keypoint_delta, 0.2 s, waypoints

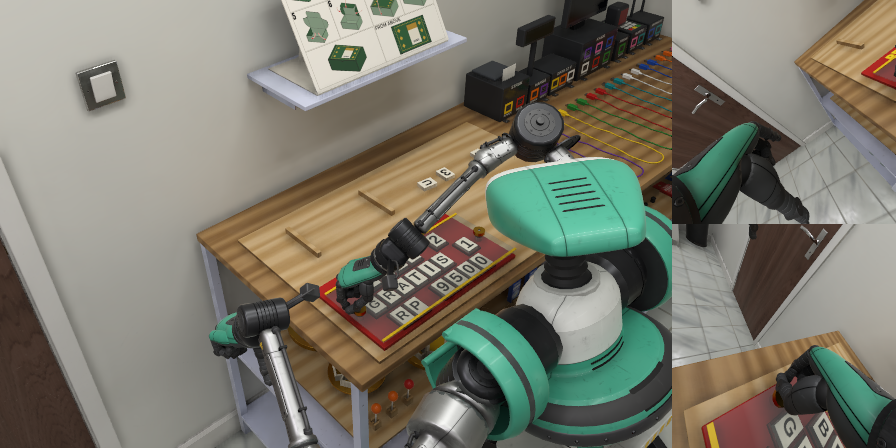R -6 1009 995, -1 100 0, -97 -1 23, 0, tips 27 59 111, 17 55 122, 6 45 63, -10 43 56, -22 42 51. L -196 918 791, 0 100 -1, 63 -1 -77, 72, tips 15 12 123, 15 -106 124, 6 -44 74, -10 -40 66, -21 -39 60. Base. Camera 1898, -3 62 79, 100 5 0

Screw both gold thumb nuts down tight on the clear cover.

R505498502501501500501501500t491499503i504479490m500500500r500500500l501499501 L503498501497501504503500497t500500500i500500500m500500500r500500500l500500500
